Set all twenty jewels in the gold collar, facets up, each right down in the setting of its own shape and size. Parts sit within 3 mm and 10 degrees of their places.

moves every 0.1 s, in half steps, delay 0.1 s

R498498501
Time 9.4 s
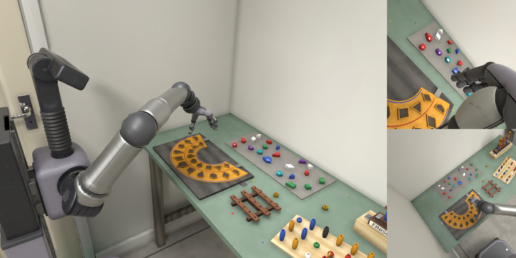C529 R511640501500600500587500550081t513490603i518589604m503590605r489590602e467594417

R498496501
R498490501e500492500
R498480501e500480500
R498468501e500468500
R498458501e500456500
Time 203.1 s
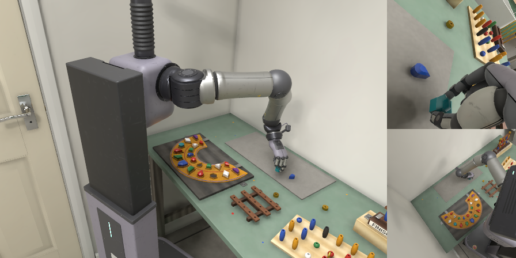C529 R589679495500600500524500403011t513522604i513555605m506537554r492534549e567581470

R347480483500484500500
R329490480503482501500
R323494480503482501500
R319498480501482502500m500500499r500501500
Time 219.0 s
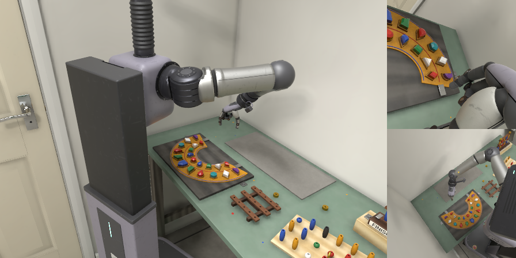C529 R541654538500600500408500538043t513502605i513576606m505537562r492534556e567574468

done
